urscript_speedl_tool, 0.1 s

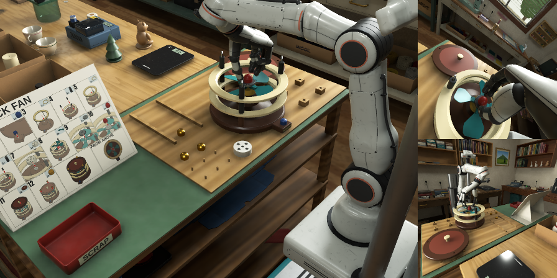R 102 716 1245, 0 100 0, 78 0 62, 39, tips 21 37 177, 34 97 178, 9 97 178, -14 57 93, -30 55 85. Base. Camera 883, -2 62 78, 100 3 0

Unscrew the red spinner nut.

speedl(in_tool([0.003, 0.004, 0.034, 0.00, 0.00, 0.00]), a=5)
rq_move(182)
set_thumb([0.000, 0.000, 0.000])
set_index([0.000, 0.000, 0.000])
set_middle([0.000, 0.000, 0.000])
set_ring([0.000, 0.000, 0.000])
set_little([0.000, 0.000, 0.000])
set_base([0.000, 0.000, 0.00])
